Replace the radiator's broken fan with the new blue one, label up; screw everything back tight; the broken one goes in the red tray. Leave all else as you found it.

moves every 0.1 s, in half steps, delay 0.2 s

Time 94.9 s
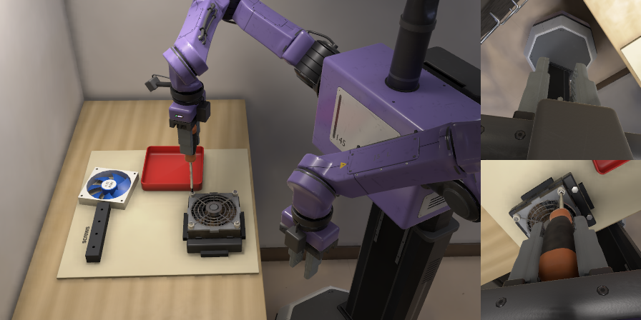C540 R474680476500600500519500598030e491626558 L532692401500600500432500573027e600594377

R500504500500382500500
R499504502498430499500
hold
hold
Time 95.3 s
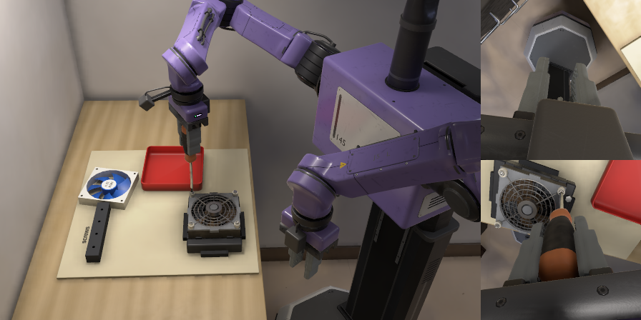C540 R474680476500600500441500581030e489631558 L532692401500600500432500573027e600594377

hold
hold
R500504500500450500500
R500504500500404500500e491526498
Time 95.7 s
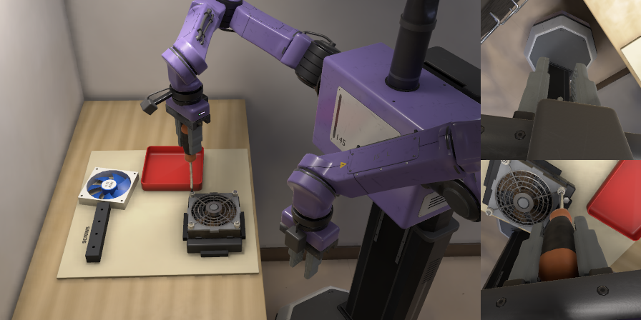C540 R474680476501600500432501573030e489632558 L532692401500600500432500573027e600594377

R500504500500360500500
R500504500500344500500
R499504502498338499500
R499504502498344499500e490536499
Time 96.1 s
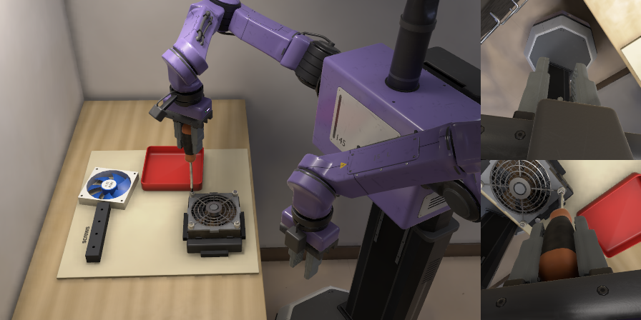C540 R474680476500600501406500535030e488634558 L532692401500600500432500573027e600594377

R499498502498382499500
R500492500500436500500
R500490500500516500500
R500490500500584500500
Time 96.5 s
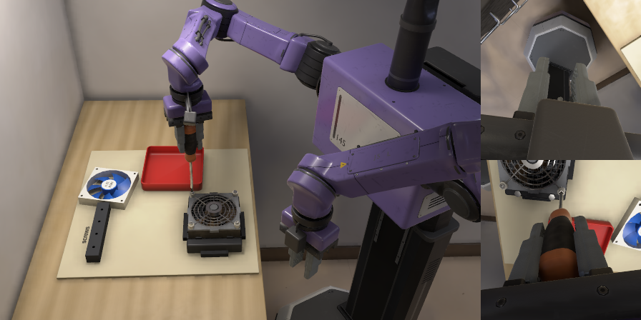C540 R474680476500600501408500462030e486638558 L532692401500600500432500573027e601594377

R500494500500630500500
R500496500500652500500e510470503
R500498500500660500500
R500500500500662500500
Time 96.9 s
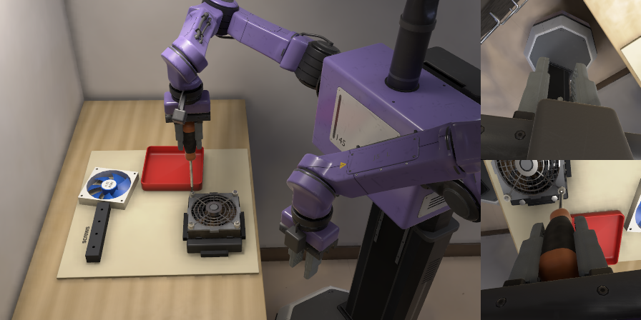C540 R474679476501600501400501499030e487636558 L532692401500600500432500573027e600594377

R500500500500662500500
R501500498500662500500e512470502
R500498500500662500500
R500498500500662500500
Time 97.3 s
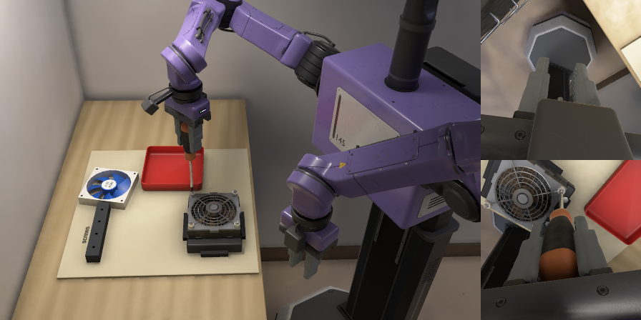C540 R474679476501600500433501574030e489632558 L532692401500600500432500573027e600594377

R500498500500662500500
R500500500500662500500e517464499
R500498500500662500500
R500500500500662500500
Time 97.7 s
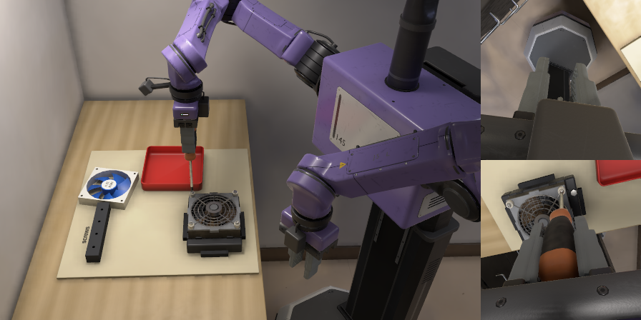C540 R474679476500600499512501599030e491626559 L532692401500600500432500573027e600594377

R500498500500662500500e519460493
R500500500501662498500
R500498500501662498500
R500498500501664498500e527448484
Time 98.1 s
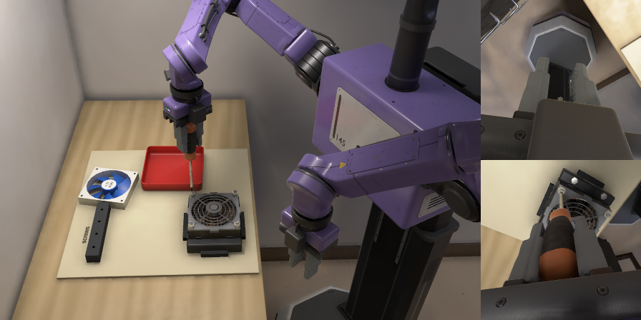C540 R474679476499600499583501556030e494620558 L532692401500600500432500573027e600594377

R500498500500664500500
R500498500502664501500e534446479
R502500501502662501500
R502500501500654500500
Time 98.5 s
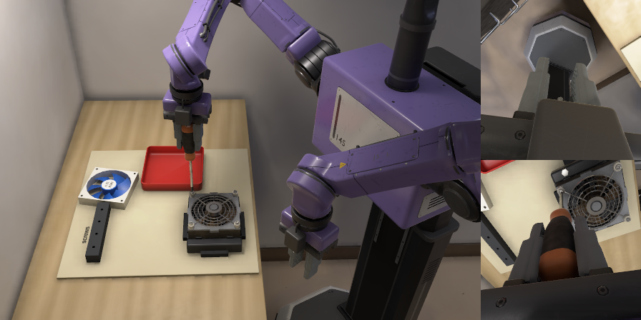C540 R474679476500600500596500474030e498613556 L532692401500600500432500573027e600594377

R500506500500614500500
R500512500500560500500e512482489
R500512500500482500500e486514507
R499510502500416500500e469540521
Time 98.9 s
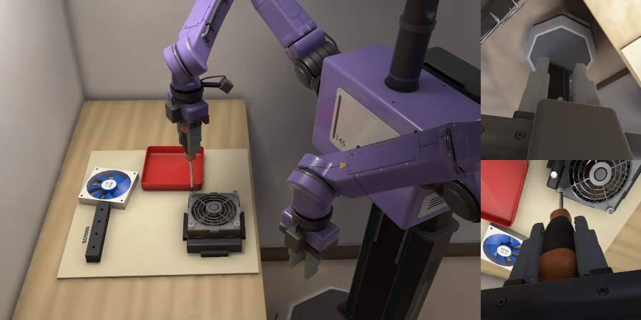C540 R474680476500600500552501415030e504604552 L532692401500600500432500573027e601594377

R499506502498368499500e461556530
R499506502498346499500
R499506502500338497500e462564526
R500506500500336500500
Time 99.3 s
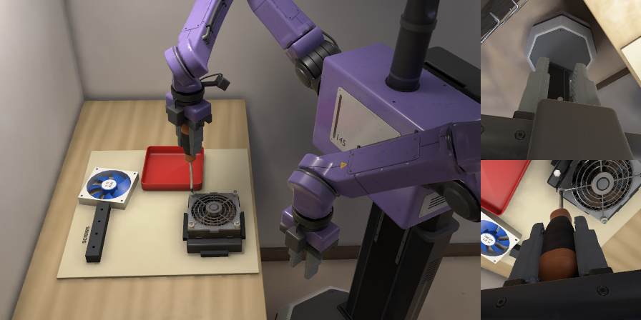C540 R474680476499600500580501440030e501607553 L533692401500600500432500573027e600594377

R500506500500336500500
R500504500498334499500e470558517
R500504500498334499500
R499504502498334499500
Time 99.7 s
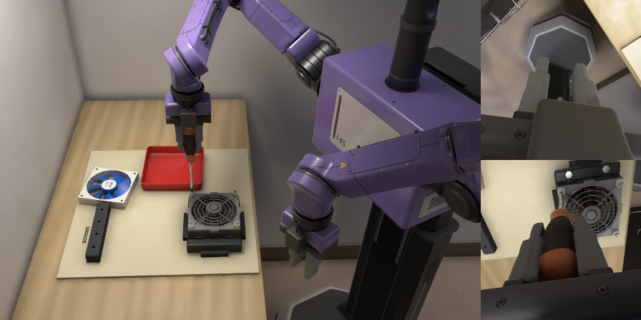C540 R474680476499600500598501520030e496615556 L533692401500600500432500573027e600594377

R499504502498336499500
R502504501498336499500e481548507
R500504500500336500500
R500504500500334500500
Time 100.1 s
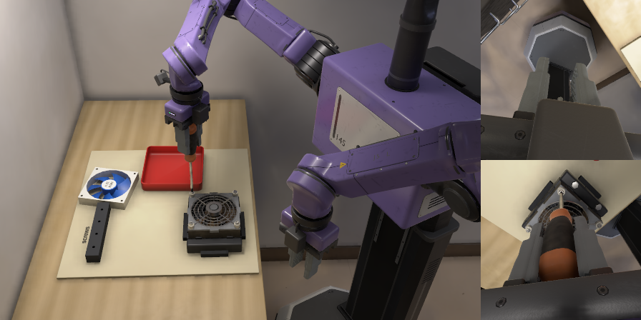C540 R474680476500600499549500587030e493622558 L532692401500600500432500573027e600594377

R499504502498334499500
R500504503498334499500e485542503
R500504503498334499500
R500504500498336499500
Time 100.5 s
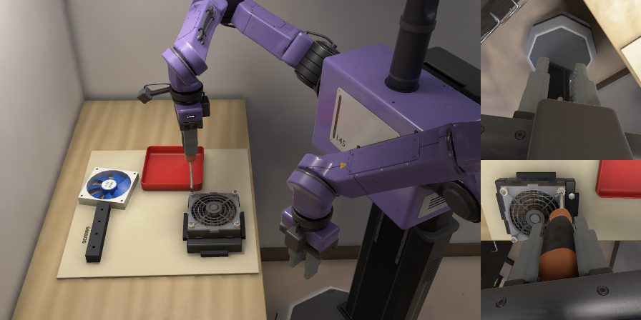C540 R474680476500600500466500594030e490628558 L532692401500600500432500573027e601594377

R500504500498336499500
R500504500498336499500
R500504500498334499500e488536498
R500504500498342499500
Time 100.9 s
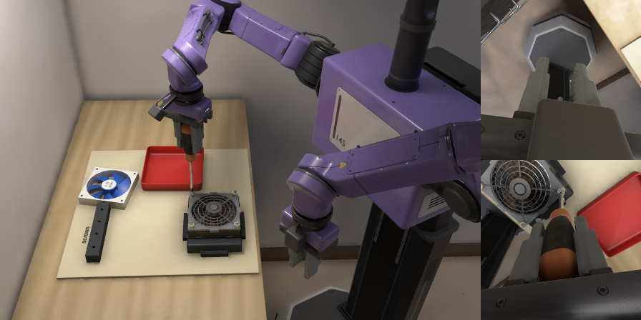C540 R474680476500600501407500536030e488633558 L532692401500600500432500573027e601594377

R500498500498382499500
R500492500498438499500
R500490500498516499500
R500490500500584500500e504484501
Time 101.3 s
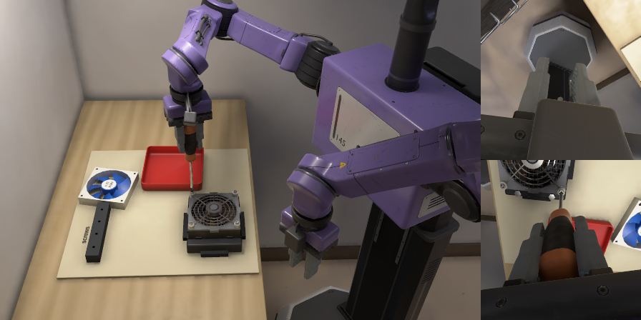C540 R474680476500600501408500462030e486638557 L532692401500600500432500573027e600594377

R500494500500630500500
R500498500500652500500
R500498500500658500500
R500498500500662500500
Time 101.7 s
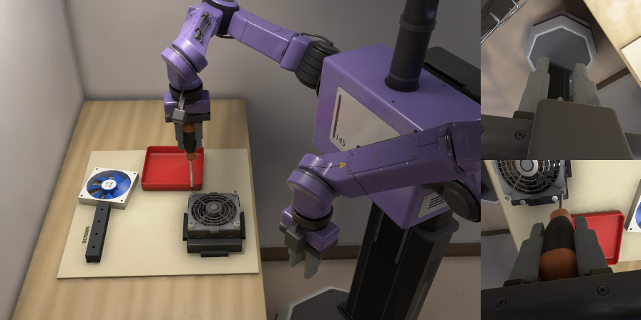C540 R474679476501600500400501499030e487636558 L532692401500600500432500573027e600594377

R500498500500662500500e512470502
R500498500500662500500
R500500500500662500500
R500500500500662500500
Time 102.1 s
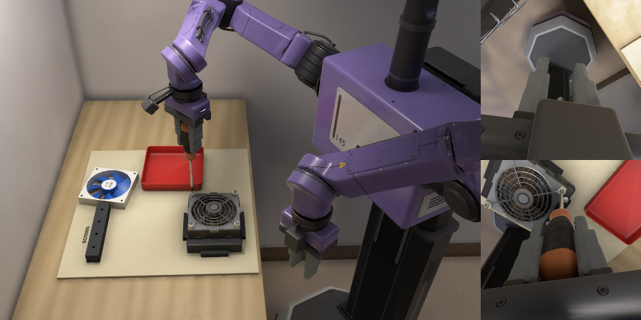C540 R474679476501600499433501574030e489631558 L532692401500600500432500573027e600594377

R500500500500662500500e515464497
R500498500500662500500
R500498500501662498500
R500498500501662498500e519460493
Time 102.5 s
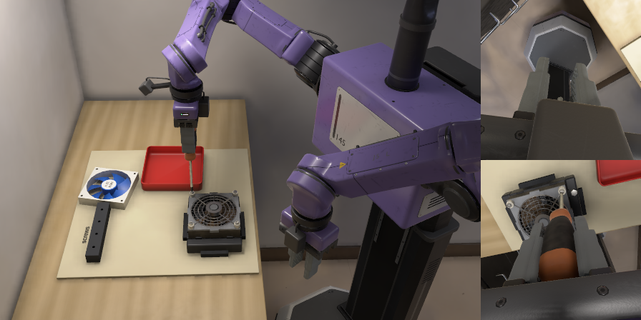C540 R474679476500600499512501599030e491626559 L532692401500600500432500573027e600594377

R500500500501662498500
R500500500502662501500
R500498500502664501500e526450488
R502498501502664501500
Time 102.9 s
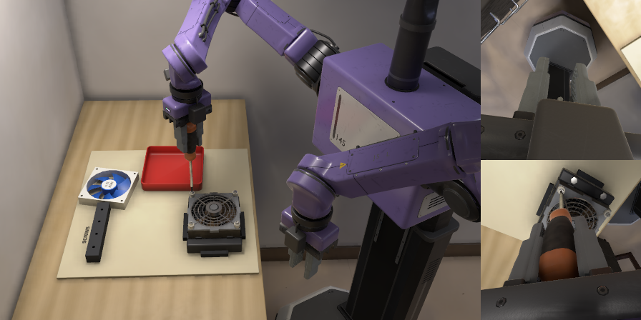C540 R474679476500600499583500556030e494620558 L532692401500600500432500573027e600594377

R502498501500664500500
R502500501500662500500e537444479
R500500500500662500500
R500500500500654500500e540444471
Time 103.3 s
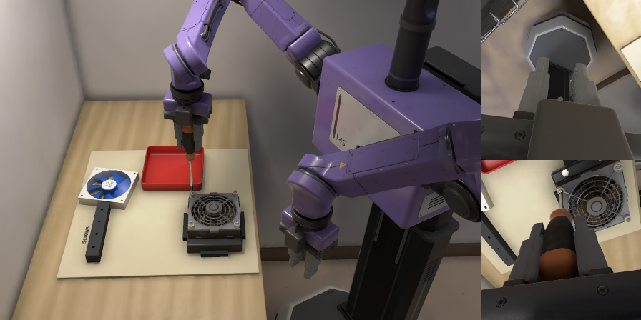C540 R474679476499600500596501474030e498612555 L532692401500600500432500573027e600594377

R499504502500614500500
R499510502500568500500
R499512502
hold
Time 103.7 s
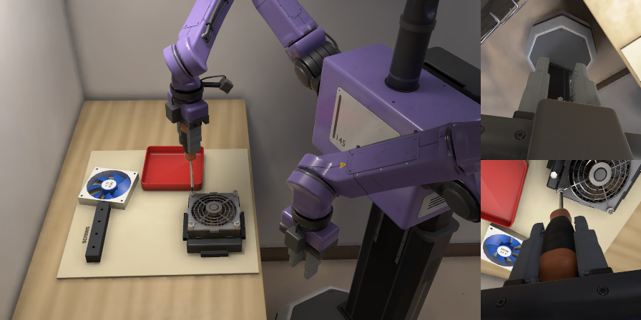C540 R474680476500600501552501415030e504603551 L532692401500600500432500573027e600594377

R502506501500502500500
hold
hold
hold
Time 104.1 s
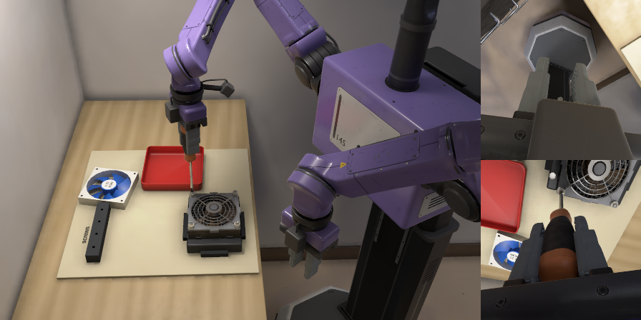C540 R474680476499600500545501411030e505602550 L532692401500600500432500573027e600594377

R500506500501452498500
R500506500501404498500e468542523
R500506500501362498500
R499506502500344497500
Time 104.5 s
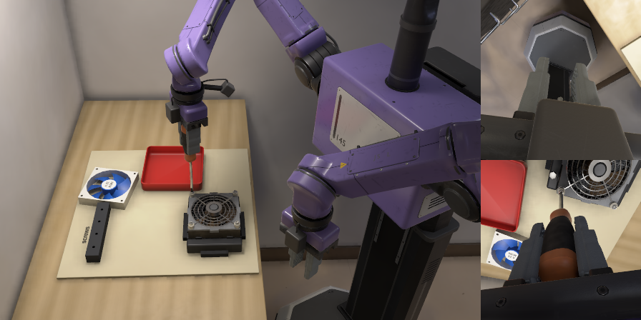C540 R474680476499600501553501415030e505602550 L533692401500600500432500573027e600594377

R499504502500338497500e459566530
R499504502498334499500
R500504500498334499500
R500504500498334499500e470558519
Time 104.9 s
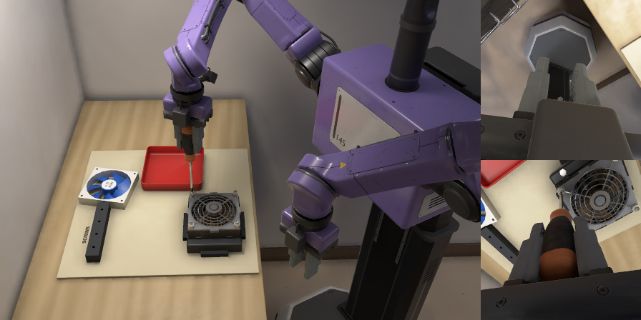C540 R474680476499600500597501477030e499610554 L532692401500600500432500573027e600594377

R500504500498334499500
R500504500498334499500
R500504500498334499500e477552509
R502504501498336499500
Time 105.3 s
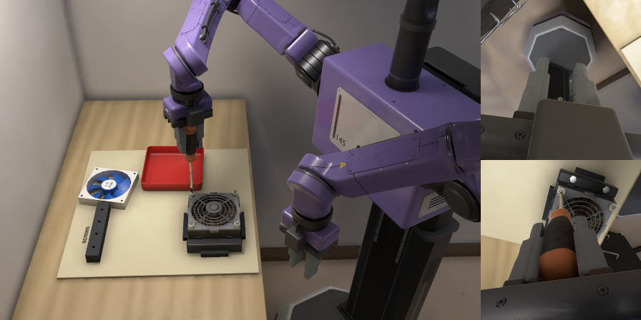C540 R474680476500600500581500559030e494618557 L532692401500600500432500573027e600594377

R502504501498336499500
R500504503498336499500
R499504502498334499500
R500504500498334499500e485540503
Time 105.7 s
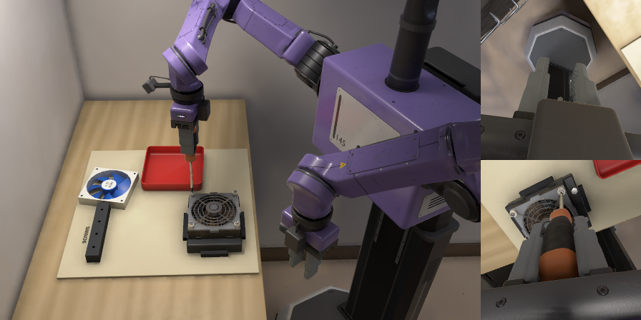C540 R474680476500600500508500600030e491625558 L532692401500600500432500573027e600594377

R500504500498334499500
R500504500498334499500
R500504500498336499500e486542501
R500504500498336499500
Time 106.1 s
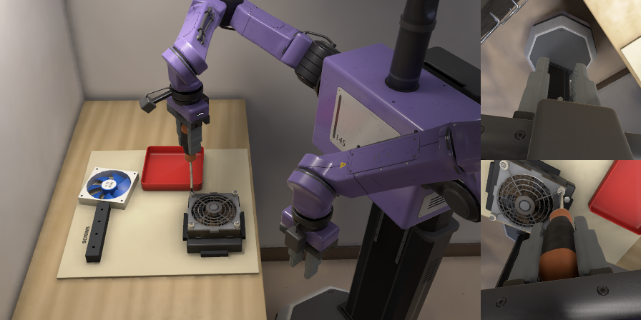C540 R474680476500600500430500571030e489630558 L532692401500600500432500573027e600594377

R500504500498336499500
R499504502498342499500
R499498502498382499500
R499492502498436499500
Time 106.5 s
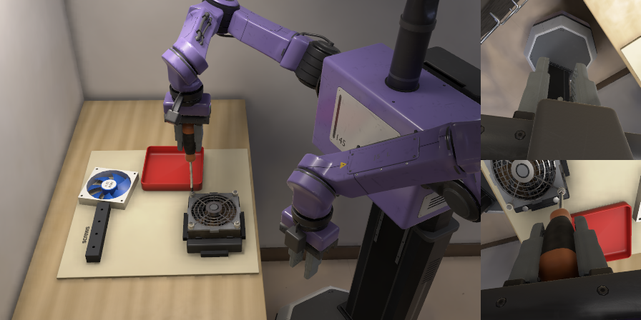C540 R474680476500600501400500494030e487635558 L532692401500600500432500573027e600594377

R500490500498518499500
R500490500500588500500e506482502
R503494500500638500500e509474502
R502496501500660500500
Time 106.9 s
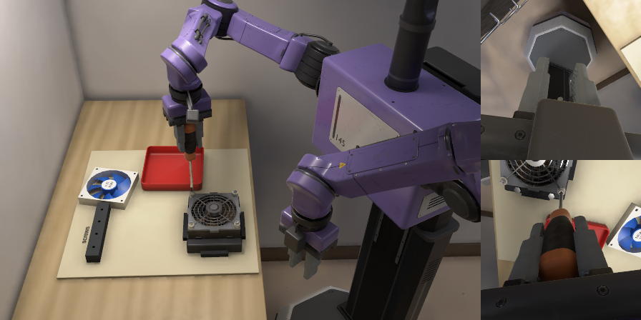C540 R474679476501600500406501465030e487637558 L532692401500600500432500573027e600594377

R500498500500666500500
R500500500500668500500
R500500500500670500500e513468500
R500500500500670500500
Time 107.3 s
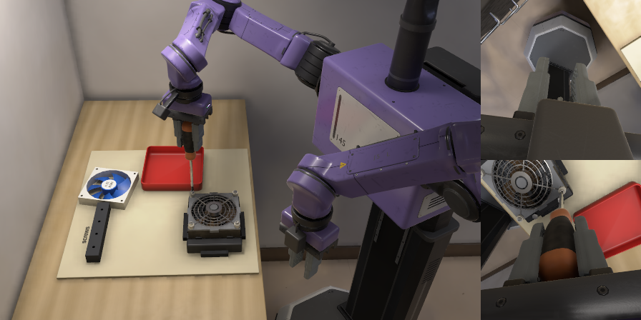C540 R474679476501600500410501544030e488633558 L532692401500600500432500573027e600594377

R500498500500670500500
R500498500500670500500
R500498500500670500500e517460496
R500498500501670498500
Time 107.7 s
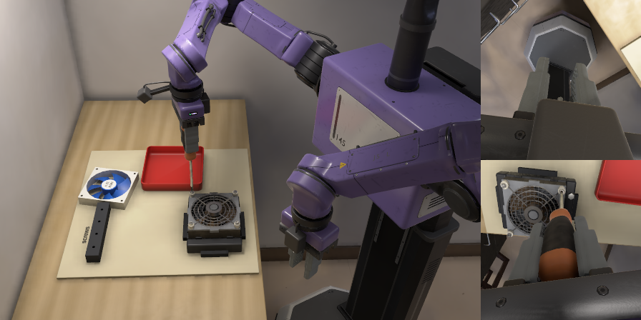C540 R474679476500600499478501597030e490628559 L532692401500600500432500573027e600594377

R500500500501670498500
R500500500501662498500e521458491
R500506500500620500500
R500512500500564500500
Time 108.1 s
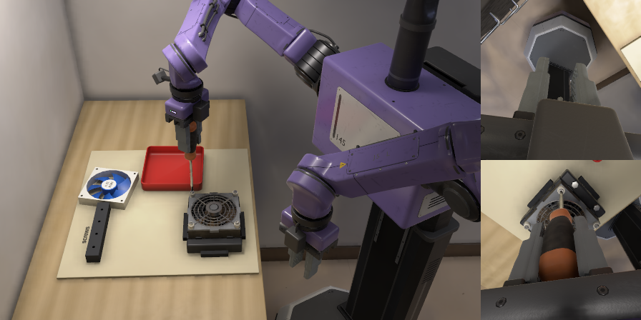C540 R474679476500600499562501578030e493621558 L532692401500600500432500573027e600594377

R500512500500484500500
R500508500500420500500
R500506500500374500500e481540507
R500506500500352500500
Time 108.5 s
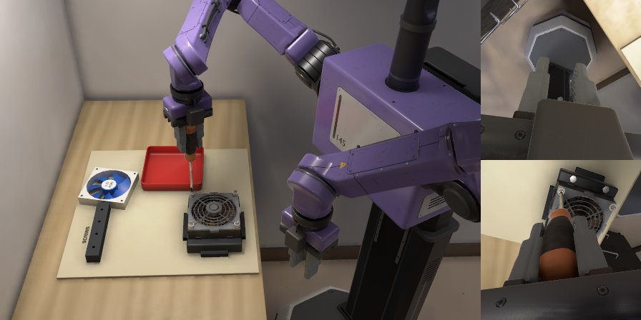C540 R474680476499600499584501555030e495618557 L533692401500600500432500573027e600594377

R500506500500344500500
R499504502498342499500
R500504500498340499500e482542503
R500504500498340499500
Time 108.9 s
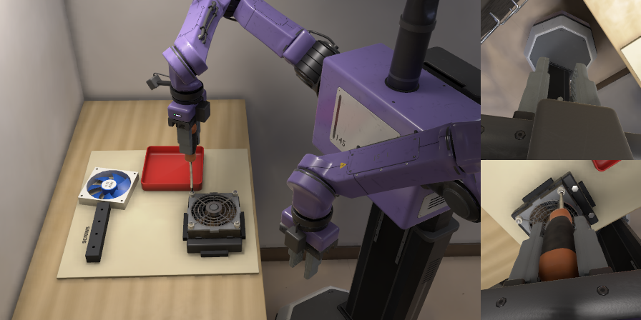C540 R474680476500600500525500597030e492623558 L532692401500600500432500573027e601594377

R500504500500340500500
R499504502500348500500
R499496502500386500500
R499488502498440499500
